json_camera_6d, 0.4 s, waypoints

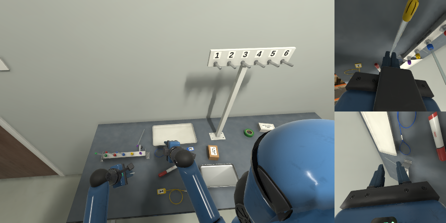R -2 188 806, -30 0 95, -4 100 -2, 34. L -198 327 794, 28 29 91, -29 -88 37, 6. Base. Head -29 44. Camera 855, 0 -71 -70
{"right": {"position": [-0.002, 0.188, 0.806], "rotation": [0.953, 0.043, 0.300, -0.040, 0.999, -0.017], "gripper": 0.034}, "left": {"position": [-0.198, 0.327, 0.794], "rotation": [-0.915, 0.369, 0.161, -0.290, -0.881, 0.372], "gripper": 0.006}, "base": [0.000, 0.000, 0.000], "head": [-0.501, 0.776]}

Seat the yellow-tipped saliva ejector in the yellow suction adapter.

{"right": {"position": [-0.002, 0.188, 0.806], "rotation": [0.953, 0.043, 0.300, -0.039, 0.999, -0.017], "gripper": 0.034}, "left": {"position": [-0.178, 0.316, 0.805], "rotation": [-0.980, -0.196, 0.034, 0.199, -0.958, 0.206], "gripper": 0.006}, "base": [0.000, 0.000, 0.000], "head": [-0.498, 0.776]}
